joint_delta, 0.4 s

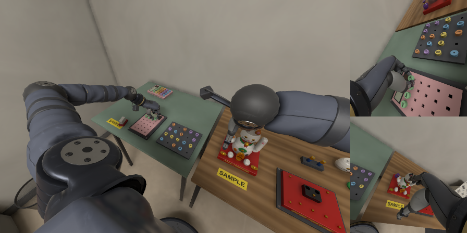R joints 107 5 -90 110 -110 95 -76, 433 85 270, 0 0 -100, 100 0 0, 96, tips 15 -12 123, 21 106 124, 4 106 125, -13 107 122, -28 104 102. L joints 60 91 -86 87 129 -37 -60, 443 527 53, 2 -2 -100, -86 51 -3, 5, tips 15 -32 124, 16 -59 126, 7 -45 63, -10 -42 56, -22 -42 50. Torso joints 686. Base. Camera 111 56 602, 53 49 -69, 67 -74 0

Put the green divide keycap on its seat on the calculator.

R500500500499500500499500 L493486493475538490434495t502486496i502514495m500500500r499501501l500500500 B500500500
